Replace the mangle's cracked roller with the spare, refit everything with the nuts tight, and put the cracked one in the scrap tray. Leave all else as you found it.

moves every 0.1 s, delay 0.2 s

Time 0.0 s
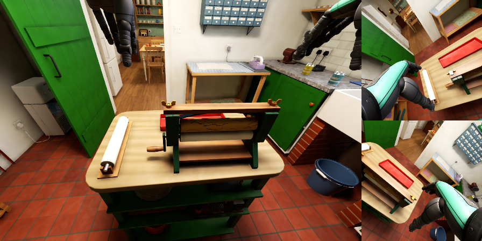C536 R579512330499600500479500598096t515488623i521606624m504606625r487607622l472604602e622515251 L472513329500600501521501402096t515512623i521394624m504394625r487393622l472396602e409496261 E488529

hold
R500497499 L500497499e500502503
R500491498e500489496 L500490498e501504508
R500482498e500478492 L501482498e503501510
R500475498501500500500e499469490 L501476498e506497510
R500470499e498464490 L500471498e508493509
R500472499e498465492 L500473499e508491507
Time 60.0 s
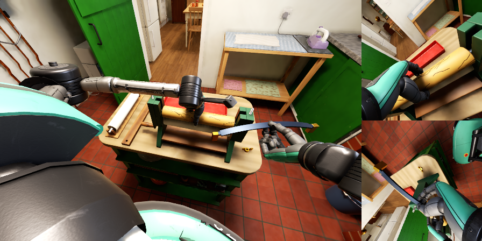C549 R563577310490508599501600492000t515541624i524556625m507556626r490543556l478542551e619541203 L514597339501600500475500403041t515482625i524426626m507425626r490460565l478461559e422548324 E532547

L500488499t503469491i498519495m500517494r500500497l501500497
L500479500t503470491m500518494
L500471500r500500497
L500464499r500500497l500500498
L501458499
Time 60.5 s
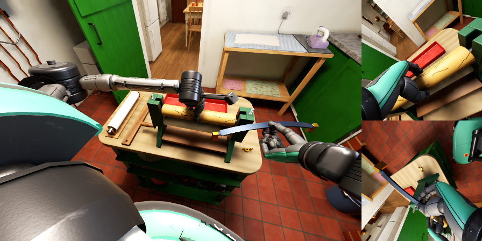C549 R563577310490508599501600492000t515541624i524556625m507556626r490543556l478542551e619541203 L514593339501600500475500403039t515480624i524427626m507426625r490460561l479461555e422547324 E532547

L501457499
L501459499i498518496r500499498l500499498
L500468499
Rt501505498i499496499m499494497 L500476500
L499487500r499498499l500499499
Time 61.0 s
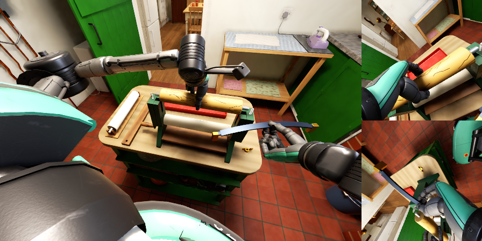C549 R563577310490508599501600492000t515541624i524556625m507556626r490543556l478542551e619541203 L514575339501600500475501403039t515481624i524427626m507427626r491460557l479460552e423542326 E532547

L500493500
L500497499
hold
hold
hold
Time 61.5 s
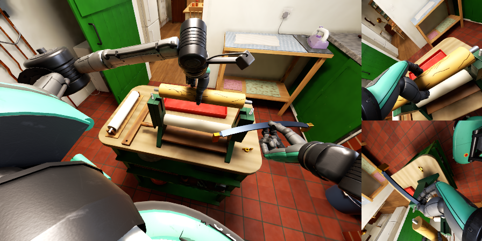C549 R563577310490508599501600492000t516541624i524556626m506556625r490543556l478542551e619541203 L514571339501600500475500403039t515481624i524427626m507427626r490458556l478459551e424540326 E532547

L500499507499500500500e498497500
L501501518498499500500e499497500
L502504533497499501500e502499501
L503506543496499502500e505502502
L503509552495499503500e510502504
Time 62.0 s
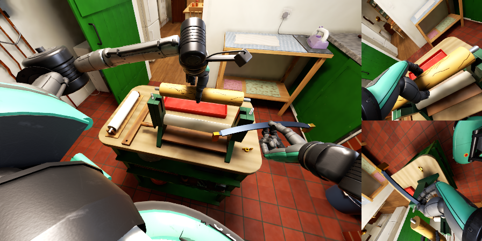C549 R563577310490508599501600492000t516541624i524556626m506556625r490543556l478542551e619541203 L515572344501600498476498403039t515481624i524427626m507427626r490458556l478459551e424540326 E532547

Rm500496498 L504509555495499502500e514502505
L505510556495499502500e520501507
L504510556496499502500
L504513555496499502500
L504518552496499502500
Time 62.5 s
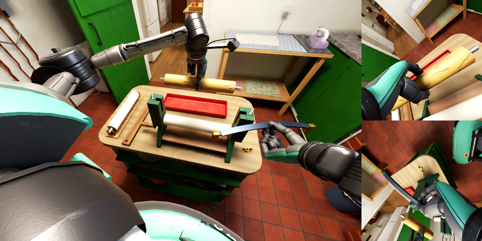C549 R563577310490508599501600492000t516541624i524556626m507556625r490543556l478542551e619541203 L517578370496599488477488403039t516481624i524427626m507427626r490458556l478459551e430541328 E532547

L504527546496500502500
L503535539497500502500
L502545528
L501549518500499501500
L500551508e512516497
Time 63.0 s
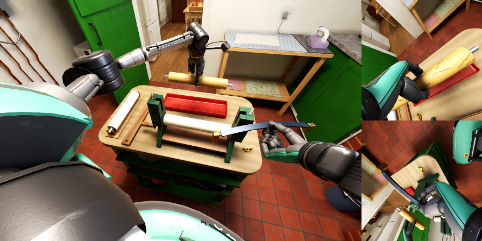C549 R563577310491509599501600492000t516541624i524556626m507556625r490543556l478542551e619541203 L519592394492598480479479405039t516481624i524427626m507427626r490458556l478459551e445544331 E532547

L500546503e508515496
L500536499e505513496
L500524499e504510497
L501510499e502504499
Le500501500
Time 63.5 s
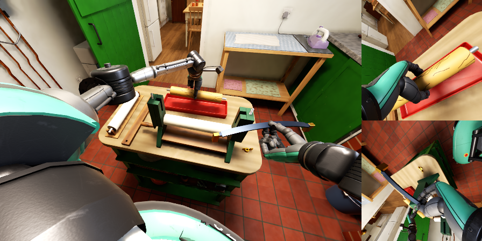C549 R563577310490508599501600492000t516541624i524556626m507556625r490543556l478542551e619541203 L519616398491598480480478405039t516481624i524427626m507427626r490458556l478459551e452552329 E532547

hold
hold
hold
hold
L500497499
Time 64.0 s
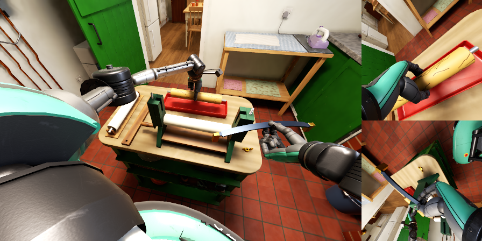C549 R563577310490508599501600492000t516541624i524556626m507556625r490543556l478542551e619541203 L519618398492598480480479404039t516481624i524427626m507427626r490458556l478459551e453553329 E532547

hold
L500497498
Lt501469491r500499500l500499500
hold
hold
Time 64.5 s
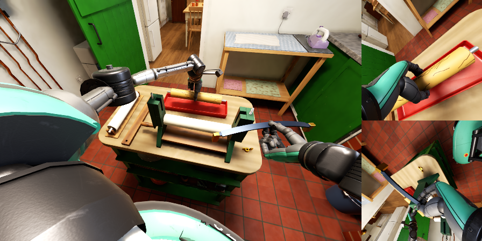C549 R563577310490508599501600492000t516541624i524556626m507556625r490543556l478542551e619541203 L519618397492598480480479404039t516481624i524427626m507427626r490458556l478459551e453553329 E532547

Le500496501
Le499491502
L499495500e499486504
Le500485504
Le501485504
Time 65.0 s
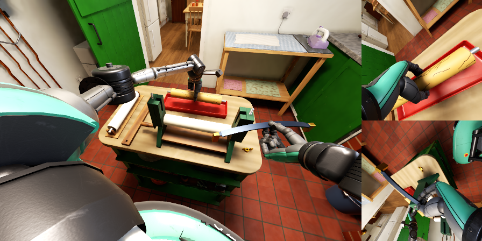C549 R563577310490508599501600492000t516541624i524556626m507556625r490543556l478542551e619541203 L519618397492598480479479404039t515481624i524427626m507427626r490457556l478458551e453552329 E532547

Rt500505499i499495498
L500496500
hold
hold
hold
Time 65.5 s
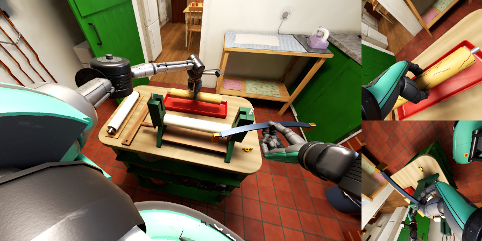C549 R563577310490508599501600492000t515540624i524556625m507556625r490543556l478542551e619541203 L519618397492598480479479405039t515481624i524427626m507427626r490457556l478458551e453547331 E532547

L500502497500500499500
L499510496500499499500
L499519495500499499500
L499523496500499499500t503469491e503508498
L500522496e505508498
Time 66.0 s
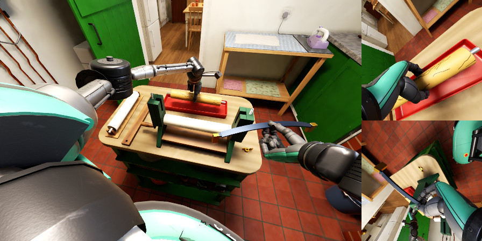C549 R563577310490508599501600492000t515540624i524556625m507556625r490543556l478542551e619541203 L519621397493598480480478404039t515481624i524427626m507427626r490457556l478458551e453548331 E532547

L500518498e505507498
L500513499e505506498
L499509500501500500500e504505499
Le501502499
L499506499t503476494i499513497m499513496
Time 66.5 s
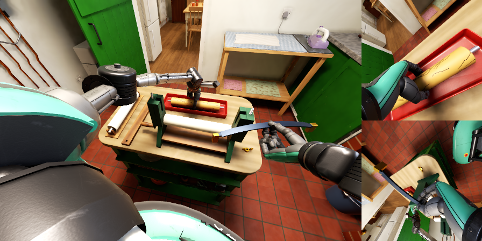C549 R563577310490508599501600492000t515540624i524556625m507556625r490543556l478542551e619541203 L519632396494598479480478404039t515481624i524428626m507427626r490457556l478458551e455552329 E532547

Lt501492499i500504499m500504499
Lt500501500i500499500m500499500
Lt500501500i500498500m500498500
Lt500501500i500497500m500497500
Lt500501500i500496500m500496500
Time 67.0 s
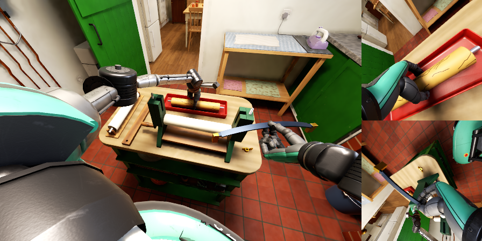C549 R563577311490508599501600492000t515540624i524556625m507556625r490543556l478542551e619541204 L519632397494598481480480404041t514483625i524428625m507427626r490457556l478458551e455553330 E532547

Lt500504500i500492501m500492500r500501501l500501501
Lt501507500i500487501m500488500r500502504l500500503
Lt501505499i500486500m500486499r500501503l500501504
Lt500502500i500485500m500487500r500501507l501502506
Lt500499500i500486499m500490499
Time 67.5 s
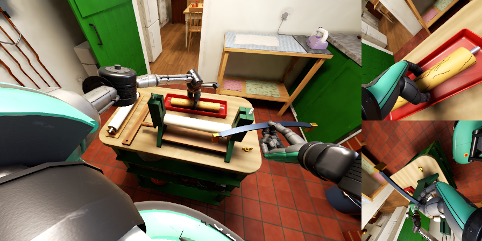C549 R563577311490508599501600492000t515540624i524556625m507556625r490543556l478542551e620541204 L519632396494598481480480404050t515489625i523425625m506422625r490459558l478458553e455553330 E532547

Li501487500m500492500l500501502
Li501488500r500500502l500500502
Lt500498500i501489500r500500502
Lm500495500
Lt500498500m500496500l501501501
Lm500497500
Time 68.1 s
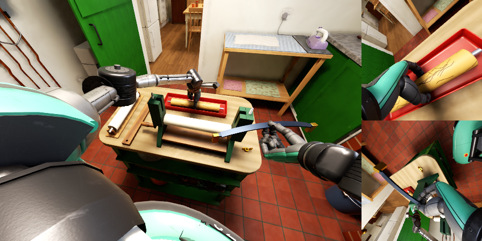C549 R563577311490508599501600492000t515540624i524556625m507556625r490543556l478542551e619541204 L520632396495598481480481404059t515490624i523417625m506415625r490459565l478460559e455553330 E532547

hold
L498502501t500498500i501492501m500498501
L498494501
L498481501
L497467500499501500500t500498500i500503500m500501500
L489462498499505500500t500504500i500503500m500500499
L477468495498511501500i500504500
